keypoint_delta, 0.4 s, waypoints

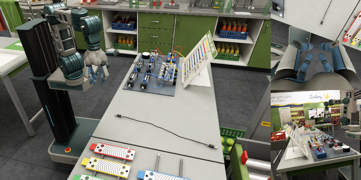R -186 501 792, 0 100 0, -63 0 -77, 33, tips 0 -26 157, 26 0 157, 0 26 157, -26 0 157. Base. Camera 1584, 0 59 81, 100 1 0

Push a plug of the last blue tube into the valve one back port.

R499500500503499504498500497i500500500m500500500r500500500 B388500501
